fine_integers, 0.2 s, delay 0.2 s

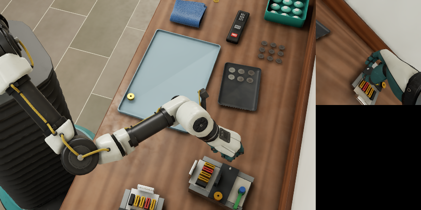R 453 -617 101, 1 1 -100, 74 -68 0, 32, tips 15 23 124, 24 70 125, 6 70 125, -10 41 66, -21 39 59. Base. Camera -15 -949 1192, 30 45 -84, 83 -56 0
45333,-61688,10141,-28732,-12634,-165,3180,1493,2315,12419,2370,7035,12523,628,6955,12506,-985,4058,6587,-2135,3884,5941,0,0,0

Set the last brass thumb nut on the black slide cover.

45610,-61328,10347,-28775,-12653,-34,3193,1536,2312,12429,2360,7067,12506,630,6974,12512,-986,4056,6592,-2060,3896,5870,59,116,3
